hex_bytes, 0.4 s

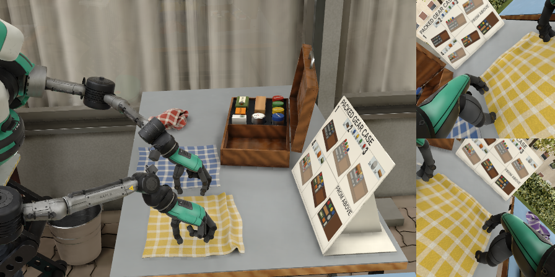R -65 843 1066, 2 100 1, 99 -3 15, 52, tips 15 13 124, 24 80 125, 7 81 125, -10 40 66, -21 39 60. L -76 844 1293, 1 100 0, -100 1 4, 52, tips 15 -14 125, 24 -81 125, 6 -80 126, -10 -40 66, -21 -39 59. Base. Camera 1702, -1 46 89, 100 3 0

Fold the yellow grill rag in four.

7DD82F8ED7EF8078737AC7F97DC8008007ED8007FF7ED80080080080080080080D80679C8E98008008007AA7FD8228078008138008007F97FD800800800800800800800800800
